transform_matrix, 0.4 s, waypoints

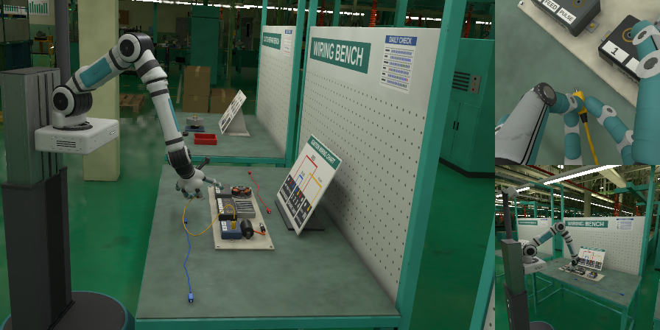R 555 28 890, 17 64 -75, 3 -77 -64, 3, tips 0 -3 138, 89 -29 145, 12 10 144, -10 2 141, -89 -29 145. Base. Camera 895 -1758 1531, -8 96 -27, 99 10 6
matrix: 0.985 0.029 0.172 0.555 -0.089 -0.767 0.636 0.028 0.150 -0.641 -0.753 0.890; gripper: 0.003; thumb: 0.000 -0.003 0.138; index: 0.089 -0.029 0.145; middle: 0.012 0.010 0.144; ring: -0.010 0.002 0.141; little: -0.089 -0.029 0.145
base: 0.000 0.000 0.000

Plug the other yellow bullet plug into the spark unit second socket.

matrix: 0.980 0.195 0.026 0.566 0.162 -0.876 0.455 0.029 0.112 -0.442 -0.890 0.912; gripper: 0.000; thumb: 0.000 0.002 0.134; middle: -0.006 -0.001 0.132; ring: 0.007 -0.004 0.132
